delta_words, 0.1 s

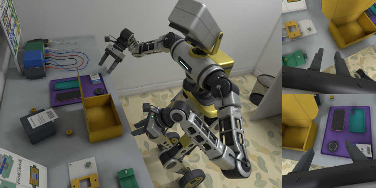R -154 653 956, -54 72 -43, -62 0 78, 80. L 24 646 529, -67 72 19, 27 0 96, 30. Base. Camera 817, 4 66 75, 100 -7 0

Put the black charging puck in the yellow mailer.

R left 10 down 33 tipaway 1 ccw 5 tipright 1 L right 0
